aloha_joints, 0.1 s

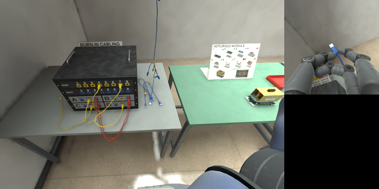R joints 125 46 -108 105 -56 -43 -94, 999 -305 1471, 95 -15 -26, -26 -84 -48, 0, tips 0 1 167, 15 26 178, -15 -24 120. Torso joints 755. Base. Head -14 46. Camera 135 -26 1571, 67 -16 -73, -24 -97 0
[2.181, 0.806, -1.888, 1.838, -0.984, -0.751, -1.634, 0.00, 0.000, 0.001, 0.167, 0.015, 0.026, 0.178, -0.015, -0.024, 0.120, 0.755, 0.000, 0.000, 0.000, -0.239, 0.806]

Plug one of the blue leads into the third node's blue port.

[2.181, 0.805, -1.888, 1.838, -0.986, -0.751, -1.633, 0.00, 0.000, 0.016, 0.157, 0.015, 0.001, 0.169, -0.015, -0.025, 0.119, 0.755, 0.000, 0.000, 0.000, -0.238, 0.806]
